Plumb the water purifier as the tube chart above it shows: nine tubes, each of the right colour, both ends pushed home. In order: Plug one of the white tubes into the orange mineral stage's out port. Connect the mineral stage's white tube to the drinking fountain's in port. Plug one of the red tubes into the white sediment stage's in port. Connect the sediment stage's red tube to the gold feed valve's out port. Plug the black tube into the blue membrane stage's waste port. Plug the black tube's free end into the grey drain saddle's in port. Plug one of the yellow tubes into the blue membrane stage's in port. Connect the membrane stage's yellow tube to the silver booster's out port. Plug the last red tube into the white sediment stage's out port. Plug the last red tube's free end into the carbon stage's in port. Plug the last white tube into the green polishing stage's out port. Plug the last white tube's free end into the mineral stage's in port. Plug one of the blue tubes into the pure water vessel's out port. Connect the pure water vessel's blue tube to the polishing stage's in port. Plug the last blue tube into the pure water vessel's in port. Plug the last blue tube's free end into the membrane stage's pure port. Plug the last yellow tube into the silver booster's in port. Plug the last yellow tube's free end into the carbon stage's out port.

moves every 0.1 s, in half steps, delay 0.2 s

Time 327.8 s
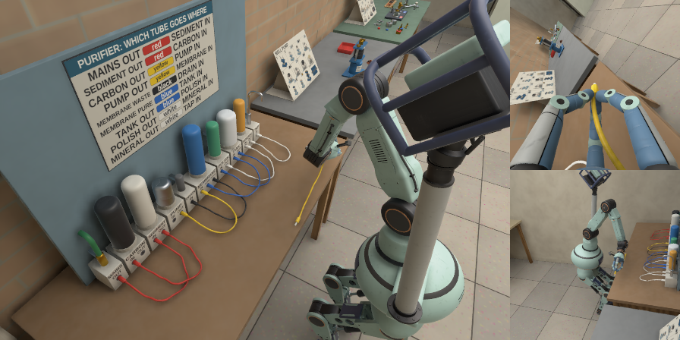C543 R584709521550542576486590459003t500490648i507506646m493506646e572603442

R473360452492508508500
R473360452489506513500
R475358452487502519500
R475362451485500523500
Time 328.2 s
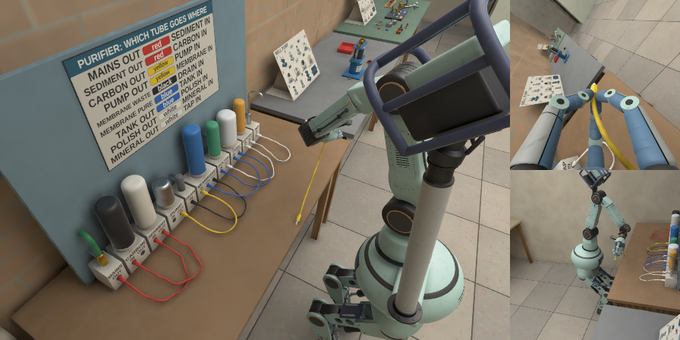C543 R577675508553547571484588455003t500490648i507506646m493506646e593587415

R471374438484496527500
R466394422484492529500
R460428398486490529500
R453464377486490527500
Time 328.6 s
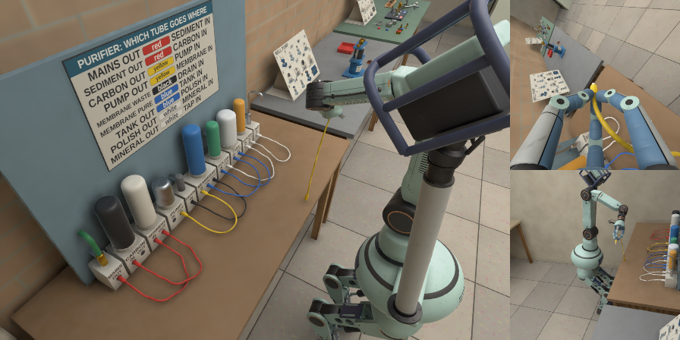C543 R572651498544561566471579447003t500490648i507506646m493506646e607585402

R448490361485486525500
R446502351483482523500
R446508351481480519500
R442508349477478513500
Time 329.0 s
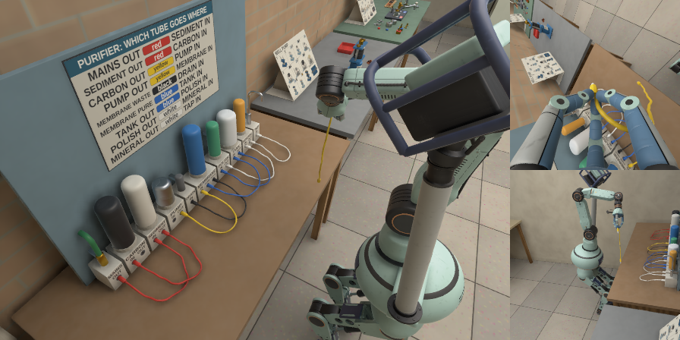C543 R561641472524574563462567436003t500490648i507506646m493506646e626586398

R441508346478478503500
R440510348480482497500
R439510346486488491500
R440512348491494487500
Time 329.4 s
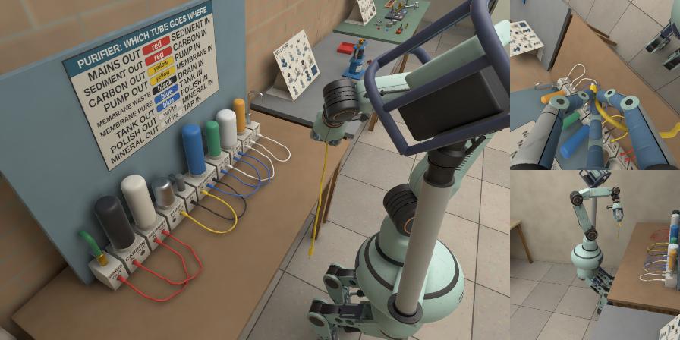C543 R549643439507583556468555423003t500490648i507506646m493506646e631587414

R445518371490506493500
R455528401490520503500
R469542440483534517500
R481552477478546529500
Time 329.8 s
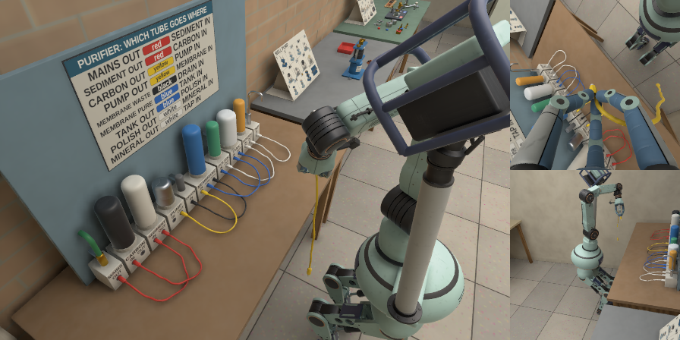C543 R535646405511586549472550418003t500490648i507506646m493506646e604586414

R490558499476554533500
R492562506474560533500
R492562508474564533500
R491562510476566531500
